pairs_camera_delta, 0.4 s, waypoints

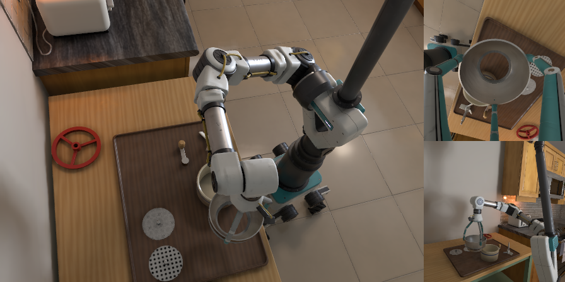R 73 214 1000, -10 47 88, -98 9 -16, 158, tips 0 -85 200, 74 43 201, -75 43 200. Camera 1163, 11 -46 -88

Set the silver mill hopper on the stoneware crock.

position x=-29 y=-93 z=+55 rotation rx=+0.2 ry=+0.1 rz=-0.1 grip=-15 thumb thumb_x=+0 thumb_y=+11 thumb_z=+2 index index_x=-17 index_y=-9 index_z=+3 middle middle_x=+17 middle_y=-10 middle_z=+3
